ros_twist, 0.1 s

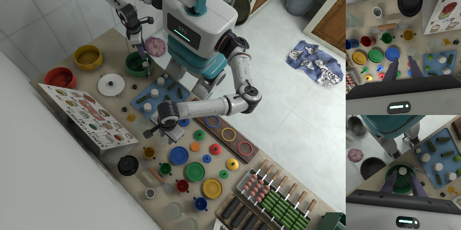R 274 -150 139, -12 12 -99, 69 73 0, 47. L 540 280 178, 0 1 -100, 0 -100 -1, 36. Base. Camera 750 466 1045, -32 -26 -91, -69 73 4

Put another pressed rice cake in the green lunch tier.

right_twist: {linear: {x: 0.004, y: 0.085, z: 0.222}, angular: {x: 0.01, y: -0.03, z: 0.55}}
right_gripper: {position: 0.055}
left_twist: {linear: {x: 0.000, y: 0.000, z: 0.000}, angular: {x: 0.00, y: 0.00, z: 0.00}}
left_gripper: {position: 0.036}
cmd_vel: {linear: {x: 0.000, y: 0.000}, angular: {z: 0.00}}
